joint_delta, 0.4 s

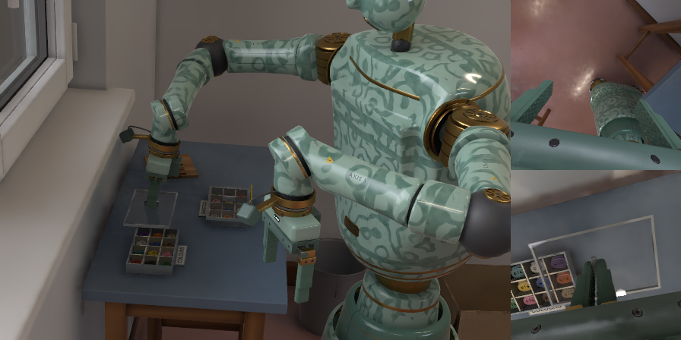R joints 89 50 -92 106 98 -96 112, 519 -251 63, 15 -6 -99, -41 -91 0, 5. L joints 104 61 -86 116 132 -116 94, 455 280 190, -1 0 -100, 0 -100 0, 110. Torso joints 249. Base. Camera 963 1216 868, -39 -82 -42, -92 39 7

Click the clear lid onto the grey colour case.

R513328489407518471584495 L500500500501500500501500 B500500500
